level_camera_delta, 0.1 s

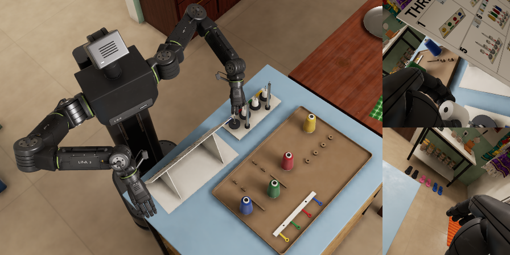R -298 1368 573, 0 100 0, 49 0 -87, 81, tips 13 -10 103, 18 89 104, 3 90 105, -11 90 102, -24 88 86. L 22 1615 1099, -5 100 -4, -6 4 100, 22, tips 12 -22 104, 21 -56 106, 5 -56 105, -8 -35 47, -18 -35 43. Base. Camera 1763, -9 84 53, 99 11 0

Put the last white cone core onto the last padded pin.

R500500500 L500507500500500500485t501487496i498509497m500504499r499499500l500500500 B500500500
